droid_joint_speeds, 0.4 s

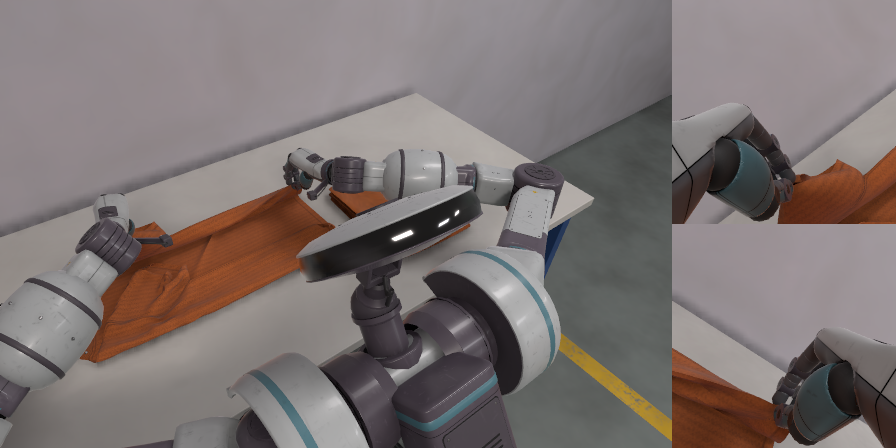R joints 108 65 -77 119 24 -56 70, 822 -276 883, 46 1 -89, 89 2 46, 0, tips 23 53 150, 31 70 154, 6 67 152. L joints 105 64 -61 126 38 -61 56, 773 209 977, 46 -10 -88, -87 18 -47, 0, tips 22 -55 149, 30 -67 153, 6 -67 153. Torso joints 279. Base. Camera -195 379 1792, 59 -47 -66, -59 -80 4

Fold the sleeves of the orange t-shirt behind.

[-0.13, 0.09, 0.01, 0.12, -0.30, 0.08, 0.18, 1.00, 0.000, 0.000, 0.000, 0.000, 0.000, 0.000, 0.000, 0.000, 0.000, -0.26, 0.30, 0.02, 0.19, -0.14, 0.56, -0.01, 1.00, 0.000, 0.000, 0.000, 0.000, 0.000, 0.000, 0.000, 0.000, 0.000, -0.001, 0.000, 0.000, 0.000]
